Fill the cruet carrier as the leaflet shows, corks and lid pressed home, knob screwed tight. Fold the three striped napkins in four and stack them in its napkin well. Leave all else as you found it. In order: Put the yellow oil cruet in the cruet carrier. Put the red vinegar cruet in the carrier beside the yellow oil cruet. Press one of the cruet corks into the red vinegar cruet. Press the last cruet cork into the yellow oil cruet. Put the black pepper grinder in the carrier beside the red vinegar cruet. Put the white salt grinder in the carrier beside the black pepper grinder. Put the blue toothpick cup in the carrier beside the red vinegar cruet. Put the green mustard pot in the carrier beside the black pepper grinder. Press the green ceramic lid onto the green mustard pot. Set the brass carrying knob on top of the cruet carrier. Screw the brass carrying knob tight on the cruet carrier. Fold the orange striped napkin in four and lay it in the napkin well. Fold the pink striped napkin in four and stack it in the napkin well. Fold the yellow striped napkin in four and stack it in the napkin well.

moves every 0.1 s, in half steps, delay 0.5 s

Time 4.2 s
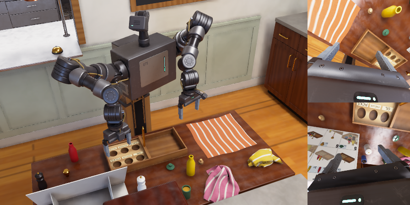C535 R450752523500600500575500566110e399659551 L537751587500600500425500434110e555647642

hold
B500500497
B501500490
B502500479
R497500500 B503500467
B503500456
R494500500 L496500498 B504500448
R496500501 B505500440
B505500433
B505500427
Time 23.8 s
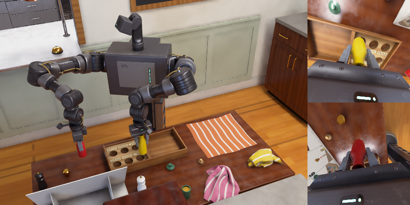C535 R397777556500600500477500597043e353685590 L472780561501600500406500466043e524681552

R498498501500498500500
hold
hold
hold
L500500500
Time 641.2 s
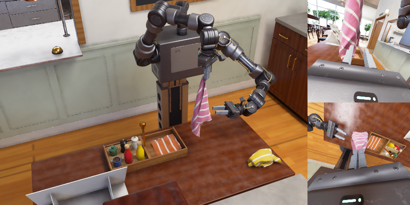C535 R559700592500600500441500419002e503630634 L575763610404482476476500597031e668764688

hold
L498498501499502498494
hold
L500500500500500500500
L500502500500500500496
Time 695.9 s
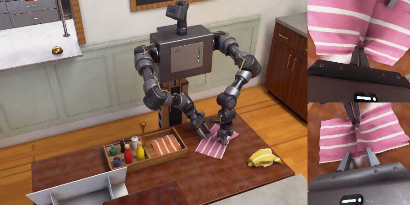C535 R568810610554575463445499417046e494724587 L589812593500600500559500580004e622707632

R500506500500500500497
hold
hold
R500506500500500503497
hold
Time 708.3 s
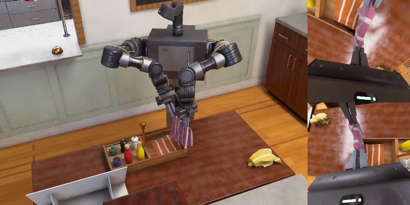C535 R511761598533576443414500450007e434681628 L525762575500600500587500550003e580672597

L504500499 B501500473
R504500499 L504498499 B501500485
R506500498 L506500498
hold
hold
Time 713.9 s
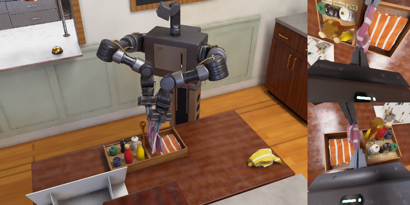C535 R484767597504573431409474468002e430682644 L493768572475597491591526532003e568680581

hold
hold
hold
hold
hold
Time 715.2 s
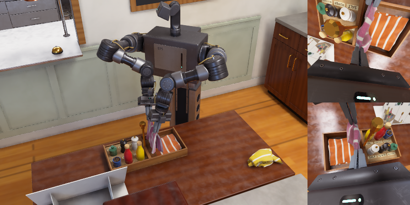C535 R483768597503573431409473468002e430682644 L492768572474596491591527532003e568681581

R484514493495500510500 L483512496495500510500
R486514496496500508500 L486512496496500508500
R490514498498500507500 L492514496498500507500
R494514500 L496516498500500506500
R500516500498500504500 L499516498
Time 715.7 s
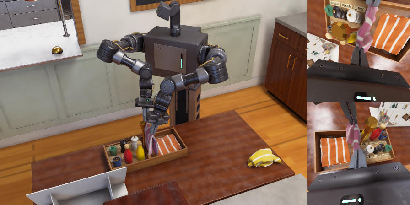C535 R478769595496571429412464469002e431683643 L486770570466593488588536531003e568685580

R500516500 L499514498
R500512500 L500512500498500501500
R498508501
L501504502
hold
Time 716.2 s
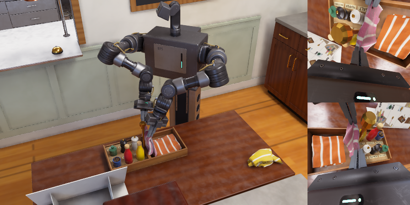C535 R475773595493569428414459469002e432686642 L484774569461591486586541531003e569689578

hold
L500500500
hold
hold
hold
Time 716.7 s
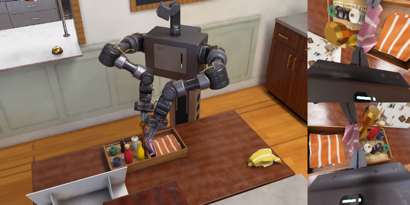C535 R475775595492568427415458470002e433688641 L484776569460591486585542530003e569690578

hold
R503500500 L503500503
R507500502 L505500503
R515500505 L515500505
R523502509 L522500507
R528502511 L528502511e523494499
R528504511 L528504511e523494499
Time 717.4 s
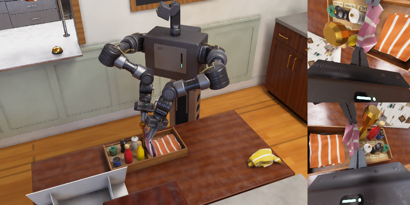C535 R475775595492568427415458470002e433688641 L484776569460591486585542530003e569690578

R526504509 L526504509
R525506511 L525506511
R526508509e543496492 L525508511
R525510511e546500492 L526510509
R526512509e543506492 L526512509
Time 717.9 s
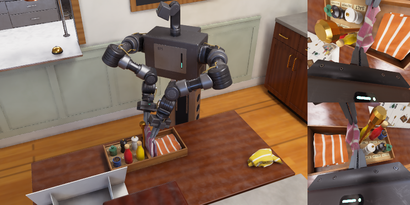C535 R480776596492568427414458470002e440687639 L489776571460591486585542530003e573689578

R525514511 L526514509
R523516509 L525516511
R523516509 L523516509
R526518509 L523518509
R526520509502500499500 L523520509502500499500
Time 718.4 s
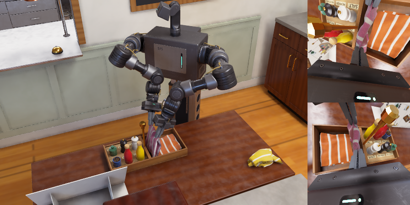C535 R487778598492568427415458470002e449688637 L495778573460591486585542530003e579691577

R525522511 L523522509
R521522509 L523522509500500497500
R516518507 L516518507
R511512504 L512512505
hold
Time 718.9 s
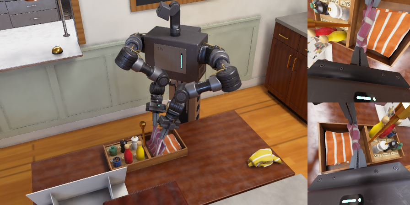C535 R493782601492569428414458469002e457691635 L501783575460591486586542530003e584693577

hold
hold
hold
hold
R504504502500500497500 L504504502
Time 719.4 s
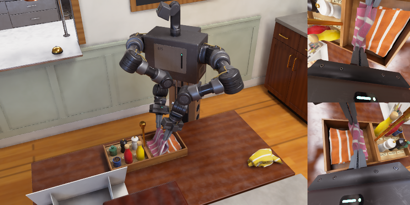C535 R496786602493569428414459469002e462695634 L505786577462591486586541531003e586696576

R508508504 L508508504502500499500
R515518505502502496500 L515518505502500496500
R521526509503502497500 L519526507502500496500
R523530509505500496500 L523530509502500496500
R525530511505500496500 L523530509502500496500e504510499
R523526509503500495500 L522526507502500493500
R522526510503500495500 L521526509502500493500
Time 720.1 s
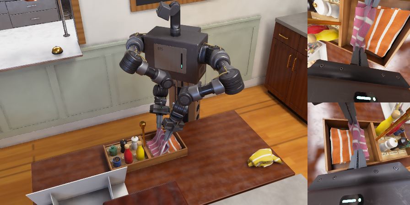C535 R498787602494569428413460469002e462696634 L506788577463592487586540531003e587696576

R518524509505500493500 L521524509502500493500
R519526507504500492500 L521524509504500492500
R521524506504502492500 L521524509504500492500
R519522507504500492500e486534499 L519522507504500492500
R516518507505500490500e472536498 L518520506504500489500
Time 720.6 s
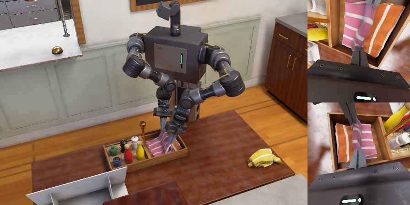C535 R503794604496572430412464469002e466703633 L512795579467594488588535531003e587699576

R514516507507500489500e460538500 L515518505505500488500
R512514505507500486500e457532502 L512516505504500486500
R512514505508500485500e451534505 L512514505504500486500
R512512505508500485500e449534504 L512512505505500485500
R511510507507500486500e454536508 L511512504505500485500
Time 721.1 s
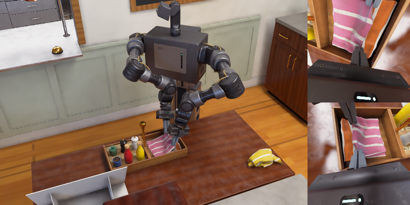C535 R508800606500574433410472468002e463710633 L517800581473596491590528532003e586701576

R507506505505500488500 L508508504505500488500
R504504502 L504506502504500492500
R503500500502500496500 L501502502
hold
R501500502
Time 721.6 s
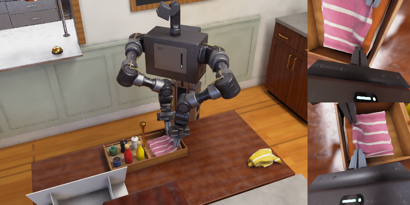C535 R511803607509578438407484467002e453718634 L519804582485599495593516533003e580701576

hold
hold
hold
R500500500500500500515 L500500500500500500515
hold
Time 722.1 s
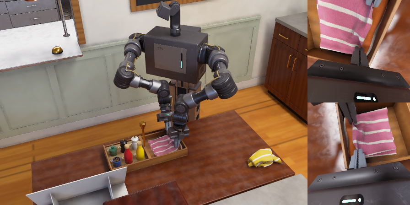C535 R511803607511578439406488467002e450719635 L520805582488599496593512533003e578701576

hold
hold
hold
hold
hold
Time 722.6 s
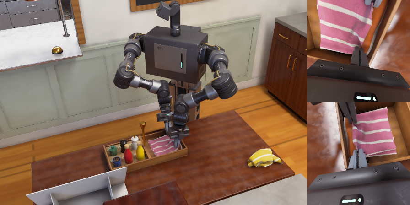C535 R511804607511578439406488467017e450720635 L520805582488599496593512533015e578701576

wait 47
R500498500 L501498502499500498500
R501496502500500497500 L501496502500500497500
R504492502502500496500 L504492502500500494500
R504488502504500492500 L504488502504500492500
R504484502504500492500 L505484503504500492500
R504480502502500493500 L505480503504500492500
R505478503502500493500 L507476502502500493500
R508476504502500493500 L507474502502500493500
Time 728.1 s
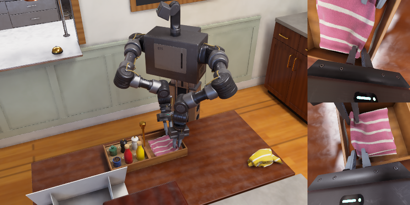C535 R512803607512578439406489467017e449719635 L520804582489599496594511533018e577701576

R505472503502500493500 L507470502
R505466503503500495500 L505466503503500495500
R504460502502500496500 L505458503503500495500
R507454502502500496500 L505452503
R506448500 L504446502500500497500e505456509
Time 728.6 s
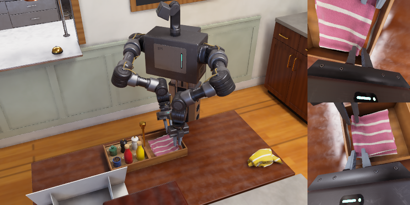C535 R513799608517579441406495467017e445717635 L522800582496600498594505534018e575696576

R503444503 L504444502e506454510
R501452502 L501452502
R501466502 L501466502
R502484499
hold
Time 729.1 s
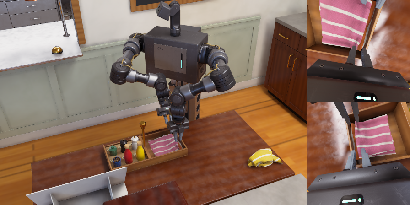C535 R514790608520579442406500467017e444709635 L523790583499600500594501534018e576689578

R500500500 L500500500
hold
hold
hold
hold
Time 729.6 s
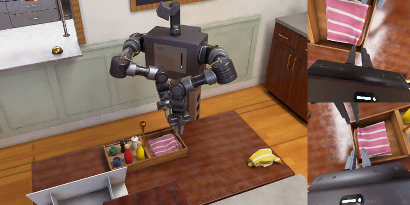C535 R515781608520579442406500467017e445703635 L524782583500600500594500534018e577683579

B500500504
B500500512
B500500521
L503500500 B499500529
B499500537
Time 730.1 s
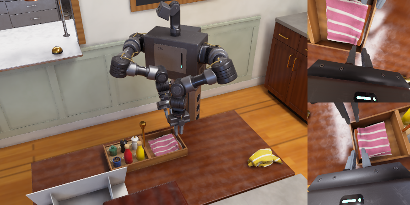C535 R515781608520579442406500467017e445703635 L523782583500600500594500534018e577683579

R503498500 L503500500 B499500545
L503500500 B499500552
B499500558
B499500565
R503500500 B499500570
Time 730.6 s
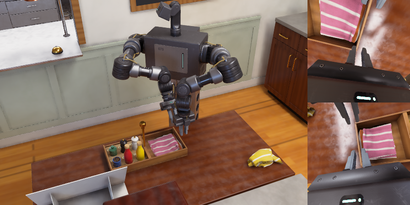C535 R523781608525579444409500459017e452703629 L534782583500600500591500541018e588683584

L501498502 B499500575
B499500579
B498500581
B498500584
B498500586
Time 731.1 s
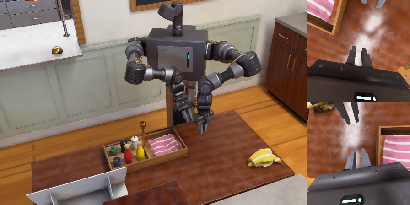C535 R547781609537579451420500440017e473703614 L563782588500600500580500560018e616683600

B499500586
B499500586
B499500585
B498500582
L498500501 B498500580
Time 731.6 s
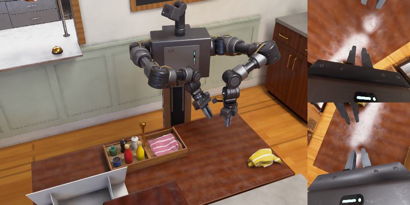C535 R578781620550579464441500419017e506703602 L600782604500600500559500581018e646683631

B499500574
B499500571
B499500565
B499500560
B499500554
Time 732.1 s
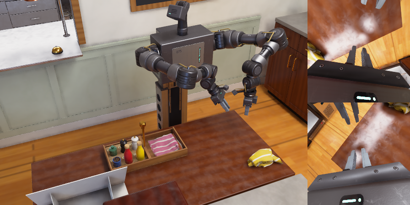C535 R605781639558579480468500405017e541703601 L630782631500600500531500595018e667683671

R497500500 B499500546
L499498498 B499500537
B499500530
B499500522
L497500497 B500500513
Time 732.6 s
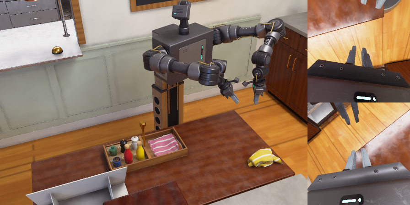C535 R621781659561579495491500400017e568703607 L648782657500600500508500600018e674683704

R499498498 B500500505
hold
hold
hold
hold
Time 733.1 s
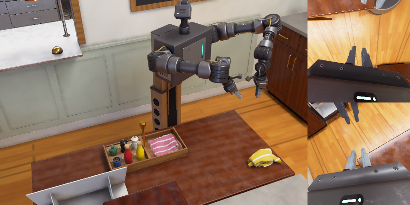C535 R626781669562579501501500400017e578703611 L653782669500600500498500600018e674683719

R499500498500500500509
R498500486497500503500
R495500470494498502500
R495498444488496505500
R491498421482494507500
